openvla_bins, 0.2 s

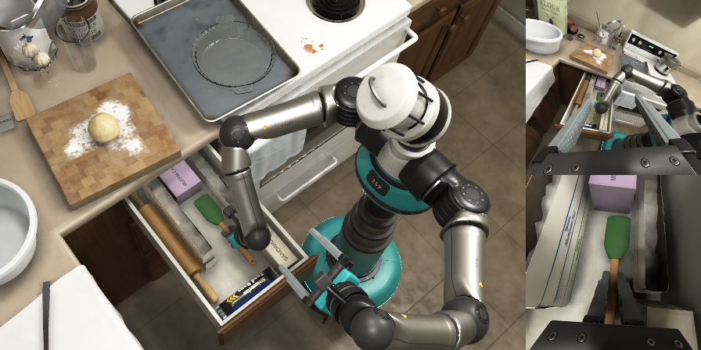R -101 165 1679, -38 3 92, 77 -55 33, 15. L 71 148 1098, -46 -44 77, 64 -77 -6, 80. Camera 1585, 4 -47 -88

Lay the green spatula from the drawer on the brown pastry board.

129 117 105 128 128 128 0 128 128 128 128 128 128 255
